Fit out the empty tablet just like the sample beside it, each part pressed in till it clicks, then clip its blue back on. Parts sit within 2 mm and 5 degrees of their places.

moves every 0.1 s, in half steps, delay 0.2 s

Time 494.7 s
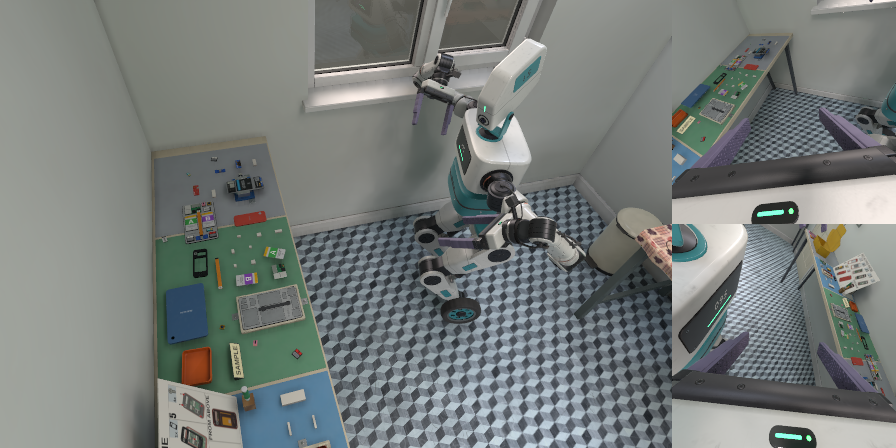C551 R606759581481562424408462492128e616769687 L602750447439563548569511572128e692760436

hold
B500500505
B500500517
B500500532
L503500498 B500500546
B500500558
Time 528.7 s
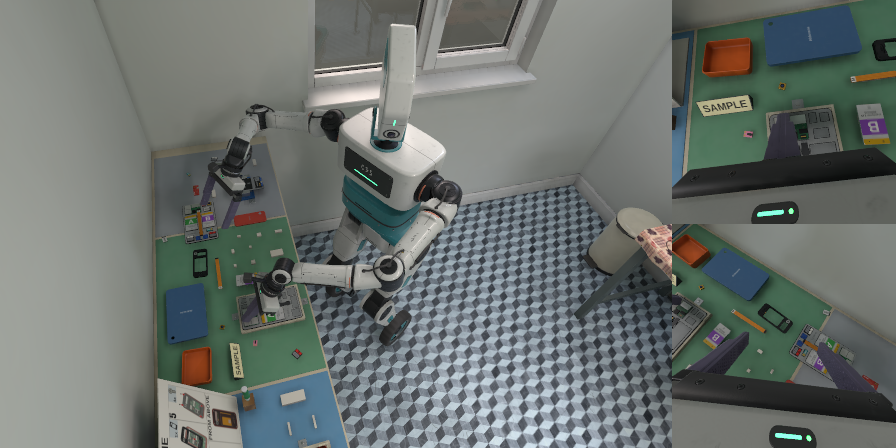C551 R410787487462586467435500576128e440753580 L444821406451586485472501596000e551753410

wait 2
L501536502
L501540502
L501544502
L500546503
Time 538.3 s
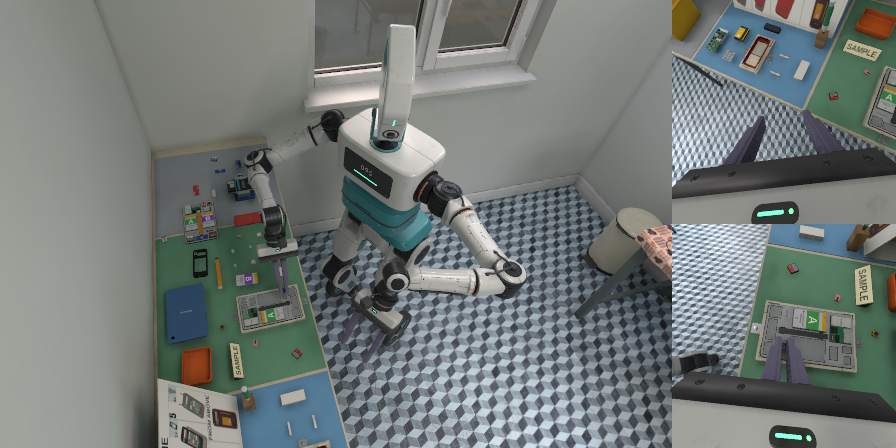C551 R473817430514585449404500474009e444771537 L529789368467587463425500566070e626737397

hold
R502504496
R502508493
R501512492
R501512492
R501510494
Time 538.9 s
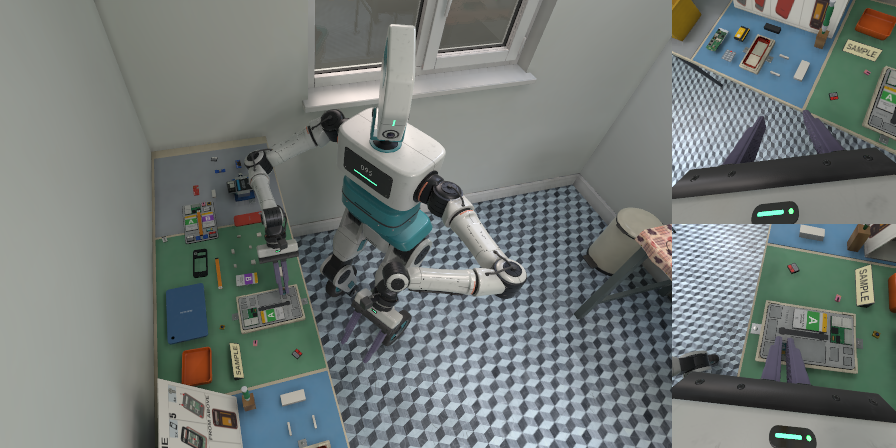C551 R474818430514585449404500473009e445771536 L529789368467587463425500566070e626737397

R500506497
R500506500
R500506500500500500507
hold
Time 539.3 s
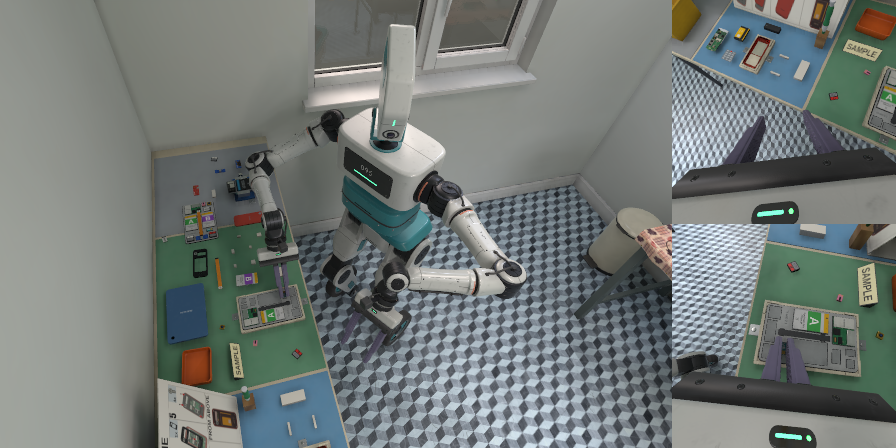C551 R474820428514585449404500474009e445772535 L529789368467587463425500566070e626737397

hold
hold
hold
hold
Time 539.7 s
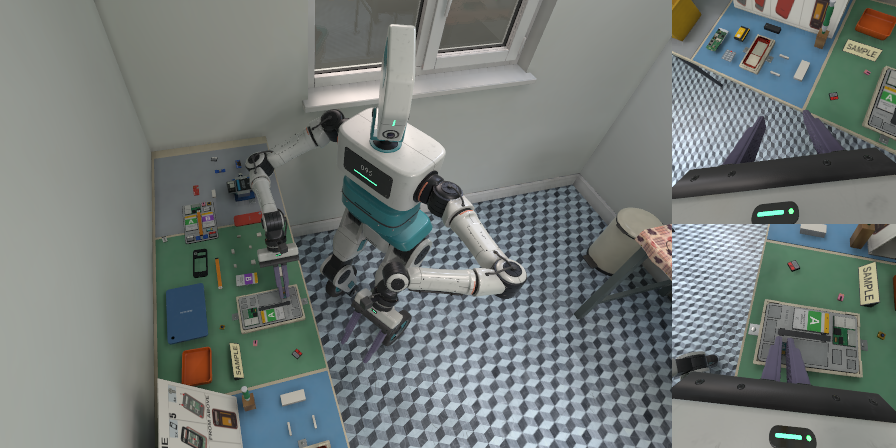C551 R474821428514585449404500473009e446772535 L529789368467587463425500566070e626737397

hold
hold
R500490500
R500482500500500500484
hold
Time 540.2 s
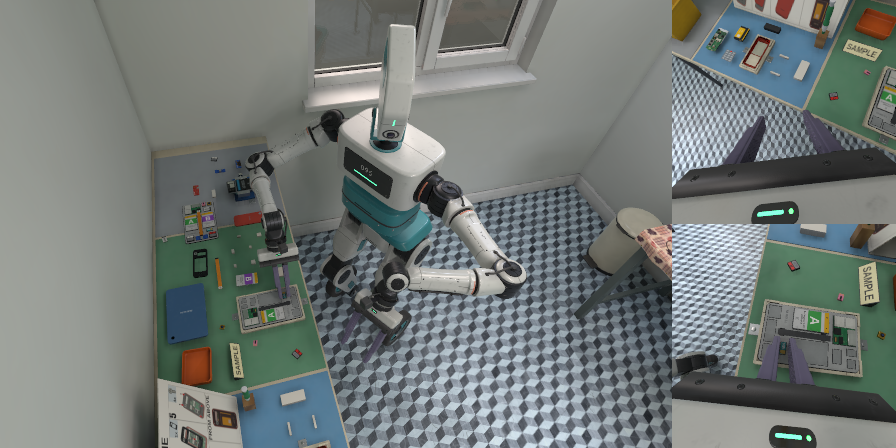C551 R474821429514585449404500474016e446772535 L529789368467587463425500566070e626737397

R500496500
hold
R500502500
R500508500
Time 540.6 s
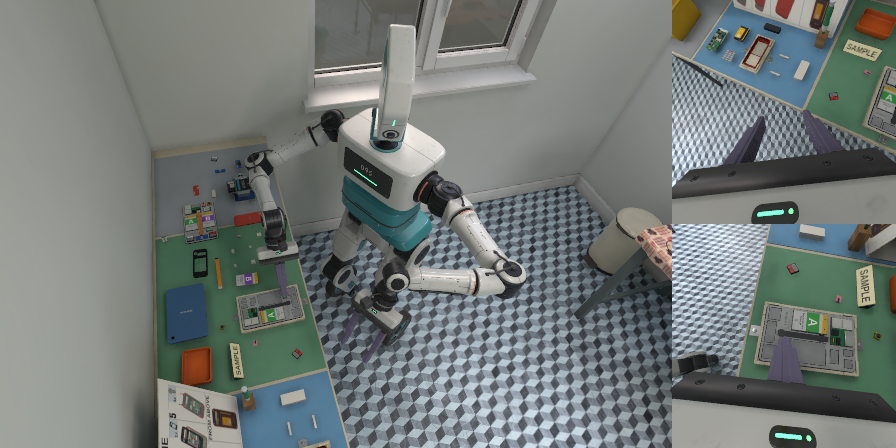C551 R474818429514585449404500474000e445771535 L529789368467587463425500566070e626737397

R502514499
R502516499
R500514500
R498516501
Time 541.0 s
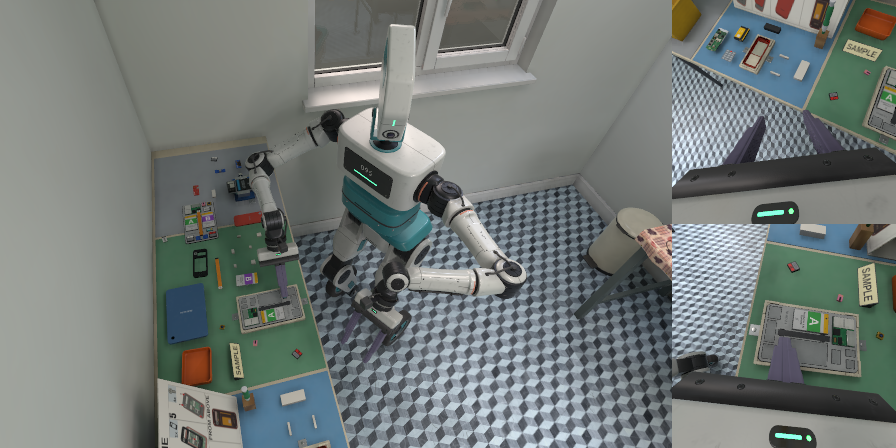C551 R474820428514585449404500474000e445772535 L529789368467587463425500566070e626737397

R498520501
R498524501
R498526501
hold
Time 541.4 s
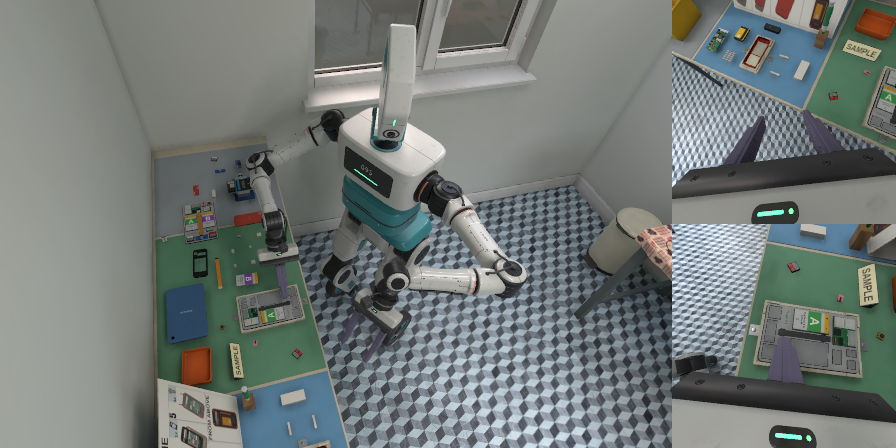C551 R474821428514584448404499473000e446773536 L529789368467587462425500566070e626737397

hold
R498510501
R498494501503500500534
R498486501
R497478502500504500500
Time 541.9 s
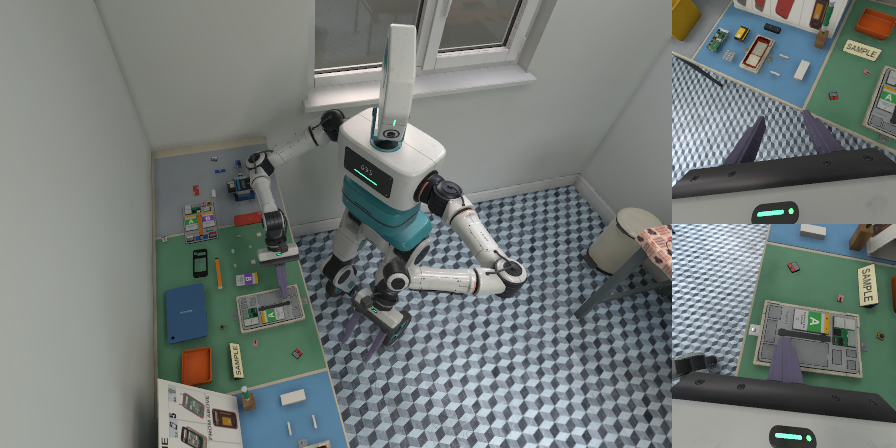C551 R474821428514584448404499473000e446773536 L529789368467587462425500566070e626737397

R486476515500514500500
R471474529500526500500
R449484552500540500500
R433494571502552499500
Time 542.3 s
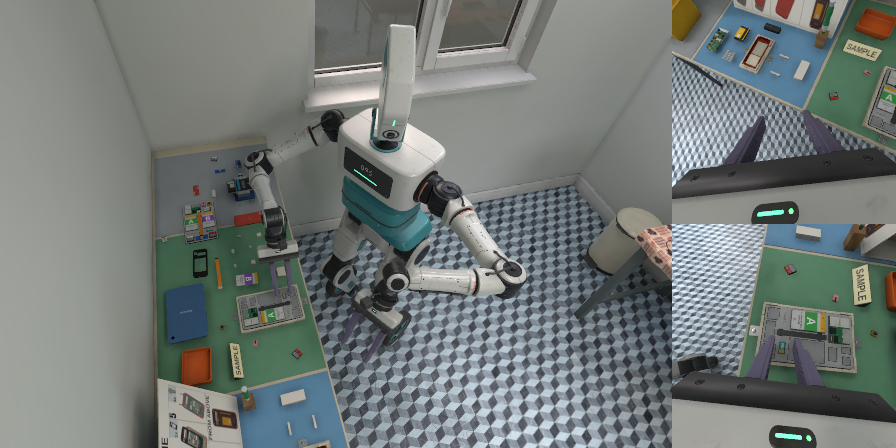C551 R473817430511585448402499478034e445771537 L529789368467587463425500566070e626737397

R423500584502558499500
R418502591503558500500
R416502592501558502500e493486575
R419502592500560500500
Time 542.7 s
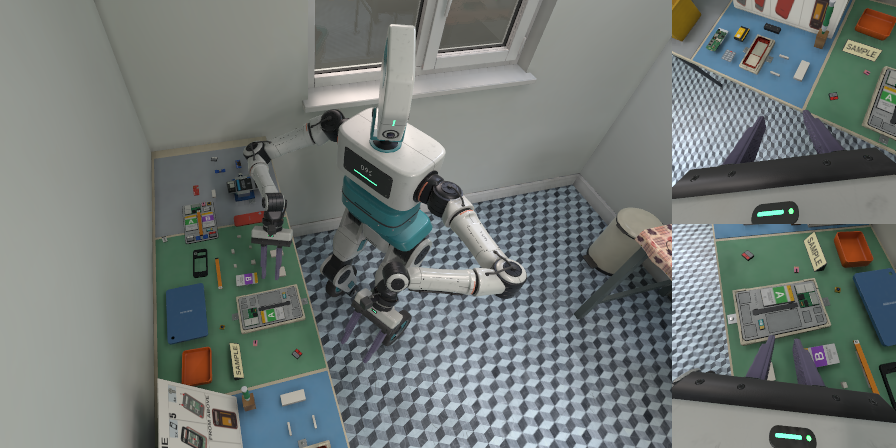C551 R459814444492585448401500515034e442770551 L529789368467587463425500566070e626737398

R421500595502560499500
R422500597502560499500
R425502597502560499500
R426502599502558499500
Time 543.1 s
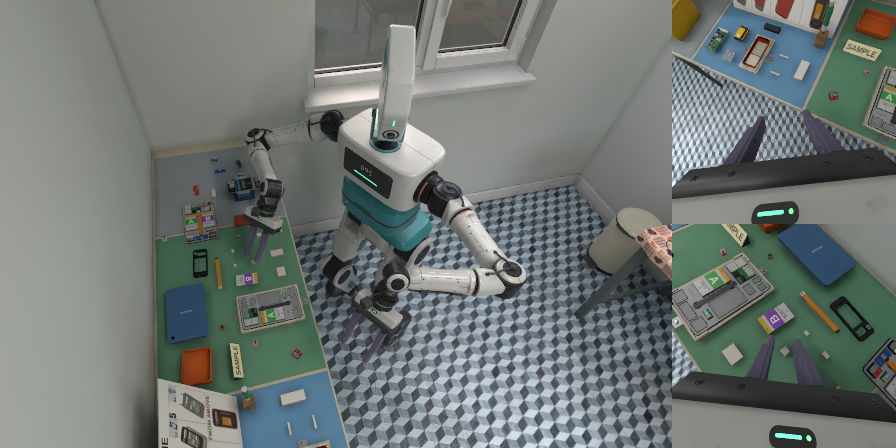C551 R443815463472585455415500552034e441768567 L529789368467587463425500566070e626737397

R430500601502558499500
R434500603503560500500
R437500603501560502500
R441502606500558500500
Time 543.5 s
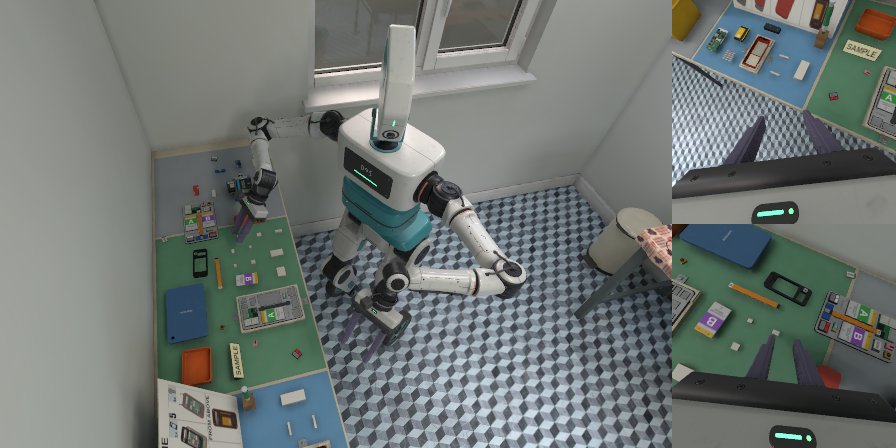C551 R424815488455585474451501587034e443764579 L529789368467587463425500566070e626737397

R444500609502558499500e508472538
R446500609502560499500e508472531
R451500608500560500500e510474530
R455500610500558500500
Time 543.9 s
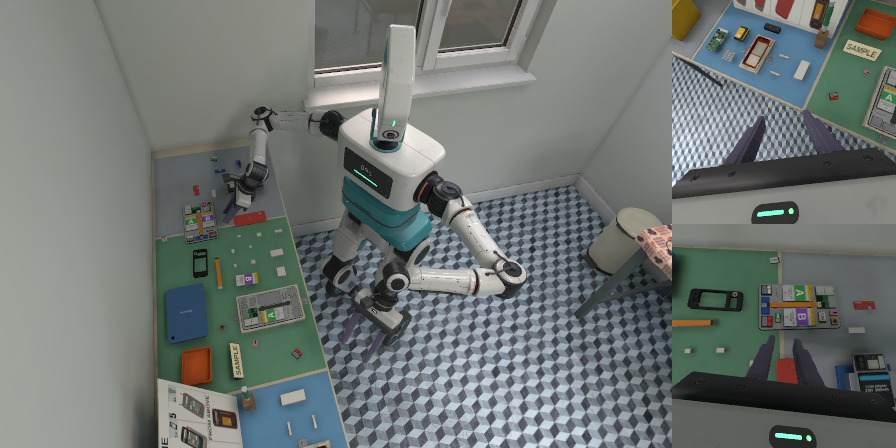C551 R411815511448586497495500600034e445759588 L529789368467587463425500566070e626737397

R457500611502558499500
R459500612502558499500
R461500613501558502500
R465500615501560502500
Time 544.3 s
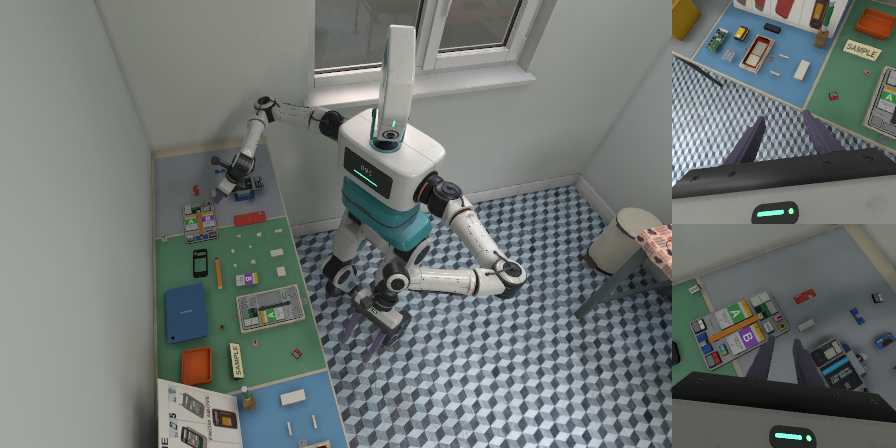C551 R400815536453586520540500592034e448753596 L529789368467587463425500566070e626737397

R468500615500560500500
R471500616500558500500
R473500615500558500500
R474500613500558500500
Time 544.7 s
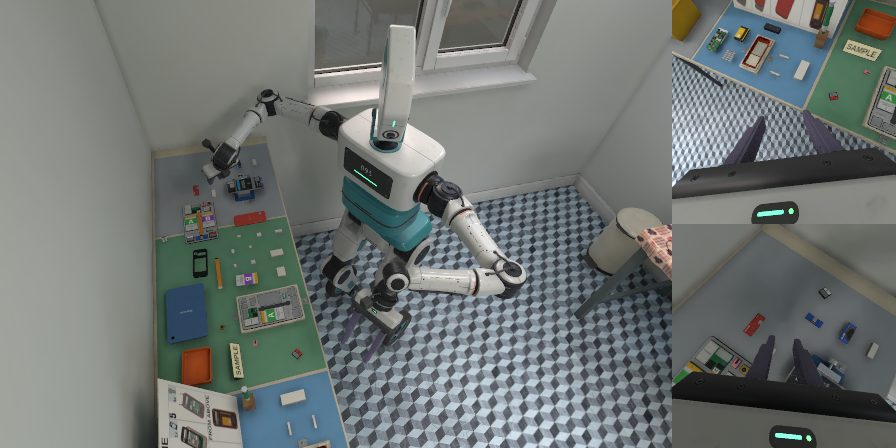C551 R392815561467586539576500564034e450748601 L529789368467587463425500566070e626737397

R476504612500558500500
R477508607500556500500
R482512583501548502500
R488516558501538502500
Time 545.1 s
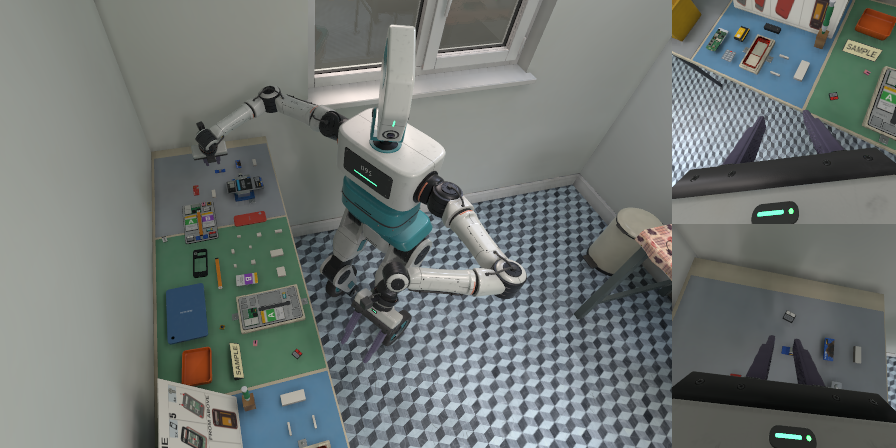C551 R386815587488586549597500524034e451747602 L529789368467587463425500566070e626737397

R494514532501522502500
R497508512501508502500
hold
hold
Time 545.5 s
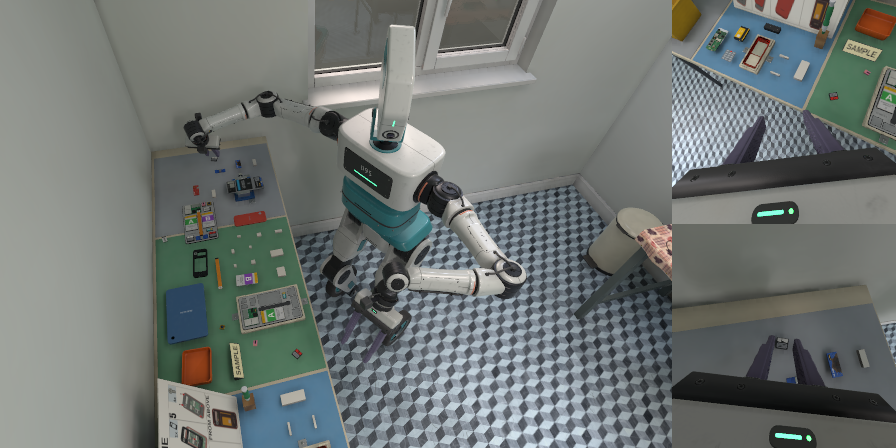C551 R384818601503586550600500495034e449750599 L529789368467587463425500566070e626737397

hold
hold
hold
R499508506
R500516510
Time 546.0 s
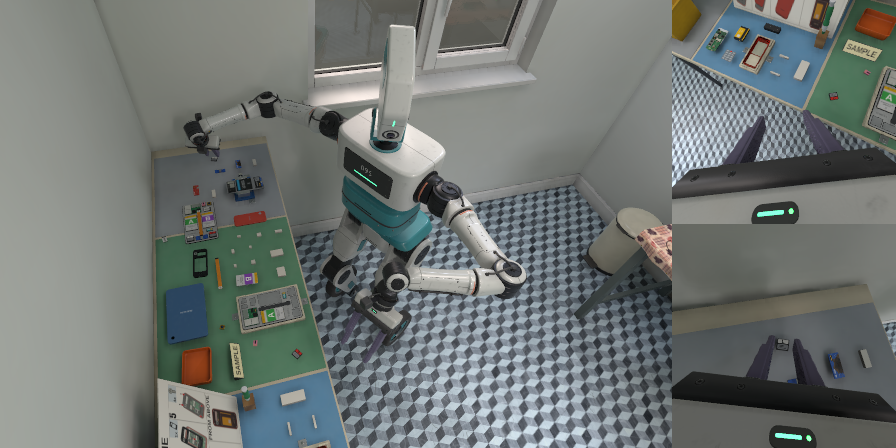C551 R383818601503586551600500494034e449750599 L529789368467587463425500566070e626737397

R500518510
R499516508
R499518506
R500516503
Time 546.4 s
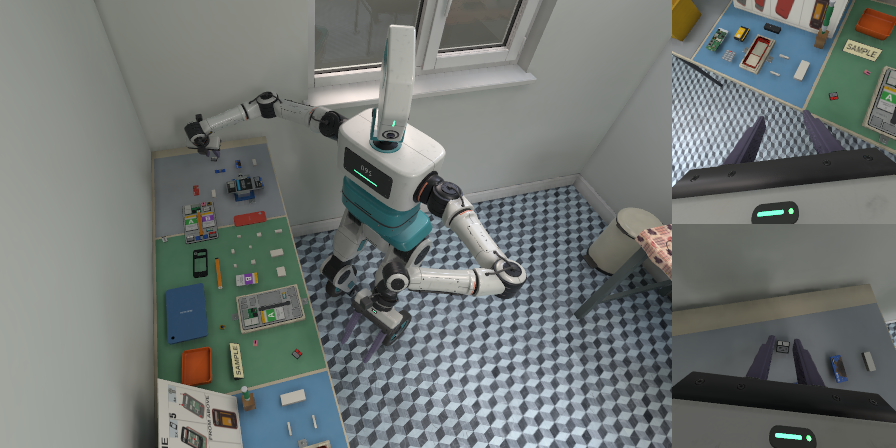C551 R383821603503586551600500494034e450751599 L529789368467587463425500566070e626737397

R500512500
R500508500
hold
hold
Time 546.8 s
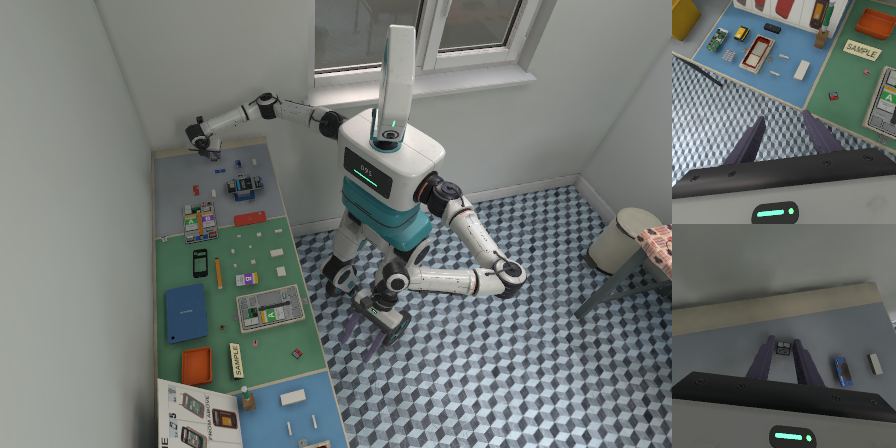C551 R383824604503586551600500494034e449752599 L529789368467587463425500566070e626737397

R500500500500500500488
hold
hold
hold
hold
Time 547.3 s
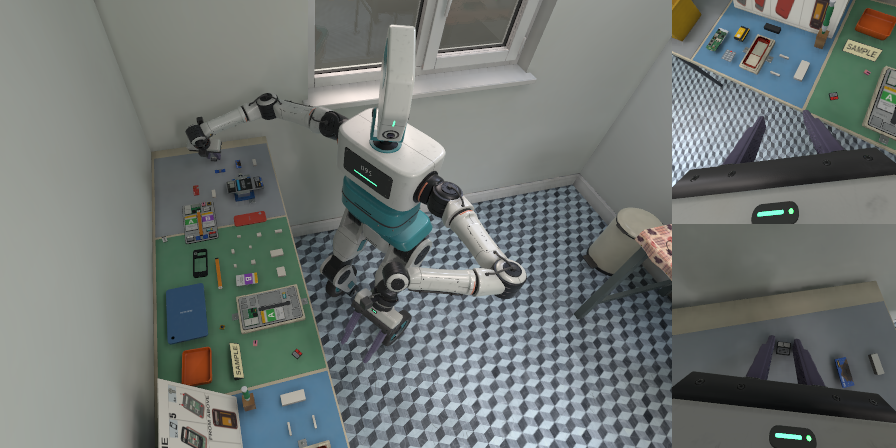C551 R383825604503586551600500494028e449752598 L529789368467587463425500566070e626737397

hold
R500480497
R502458496500498500500
R510432483500492500500
R518418464502486499500
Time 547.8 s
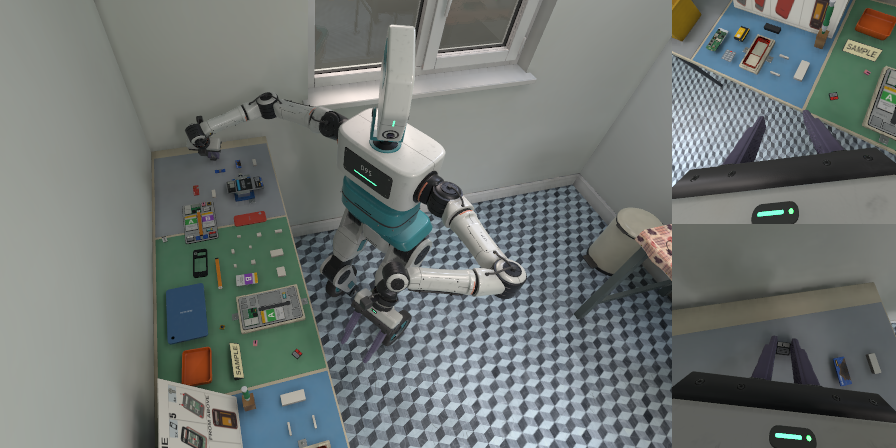C551 R383822604502586551600500495025e450751599 L529789368467587463425500566070e626737397

R532440439500480497500
R545472417499474498500
R553492404500472500500
R557500396500472497500
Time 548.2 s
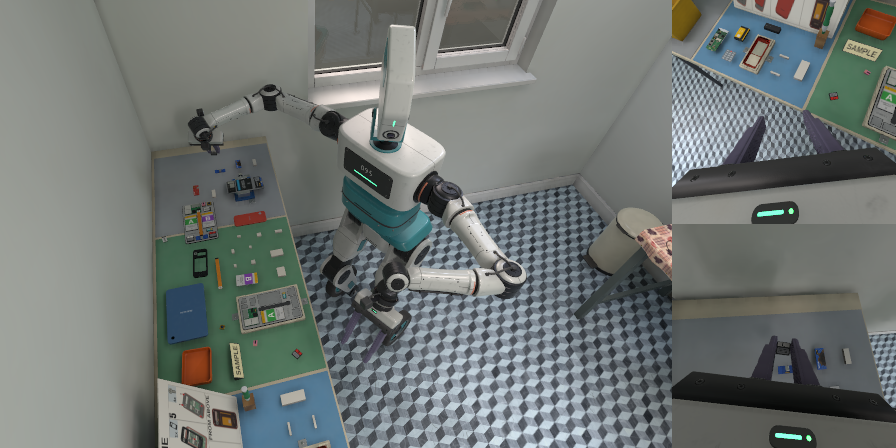C551 R389808593496586551600500508025e452745603 L529789368467587462425500566070e626737397

R556504391500470497500
R556502391499470498500
R558502390499470498500e478530464
R556502391499470498500e474526455
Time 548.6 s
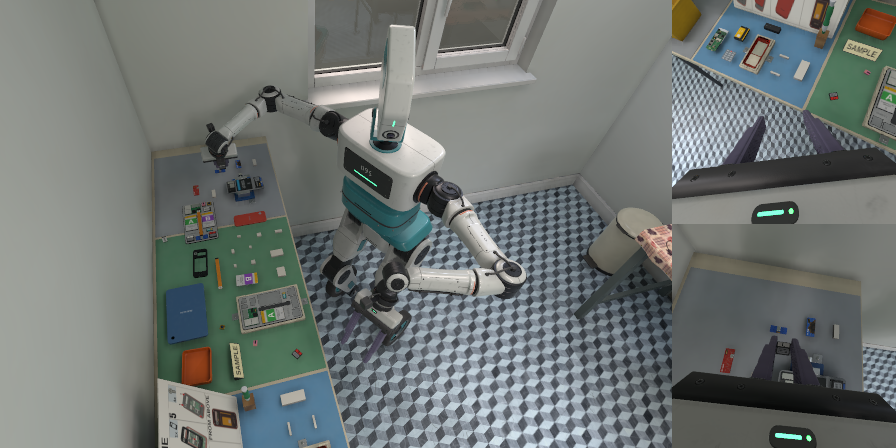C551 R401807570484586549595500531025e451746602 L529789368467587462425500566070e626737397

R553502394499472498500e470512450
R552504399499474498500e467496442
R554502398499472498500e466488433
R556500394499470498500e466488421
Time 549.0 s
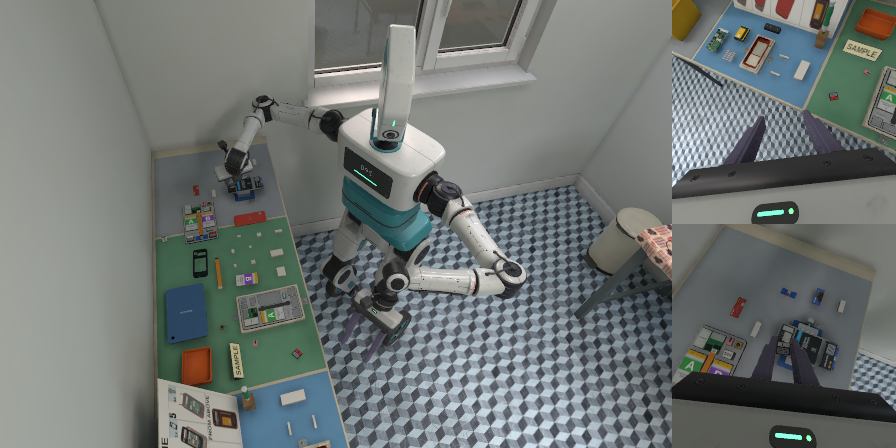C551 R413808547473586544586500551025e446751593 L529789368467587462425500566070e626737397

R558500393499470498500e469488411
R558502393499470498500e474490405
R556502391499470498500e480486398
R556502391499470498500e486470391
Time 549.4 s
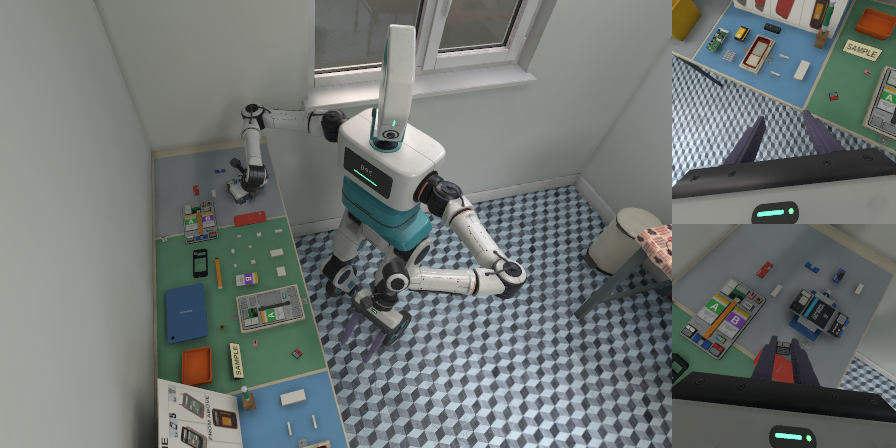C551 R426808523464586537572500569025e438748575 L529789368467587462425500566070e626737397

R556500391499470498500e496456386
R558500393499470498500e506442386 Le501496502
R558500393499470498500e519432384
R556500391499470498500e531434387
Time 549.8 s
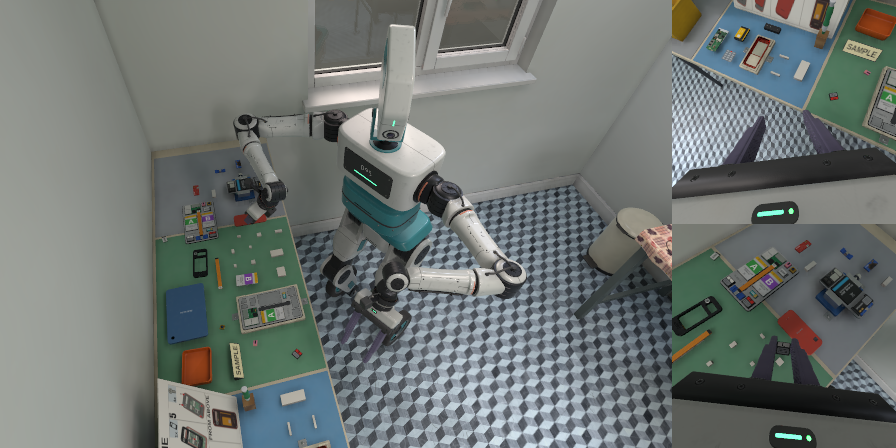C551 R439808499457586528554500584025e435742551 L529789368467587462425500566070e626737397

R558500390499470498500e535464399
R559500392497470500500e538494410
R559500392497470500500e545502412
R558500390499468498500
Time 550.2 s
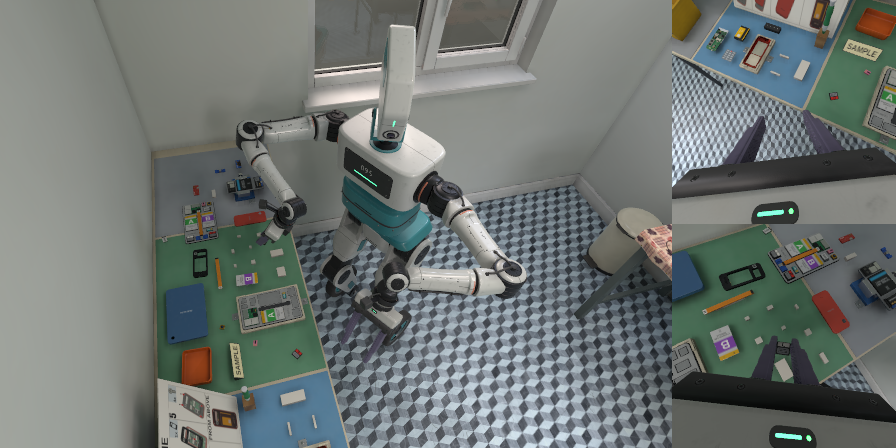C551 R452808475452586518534499594025e442730526 L529789368467587462425500566070e626736397

R558500390499468498500
R558500390497468500500
R558500390498468501500
R558502390498470501500
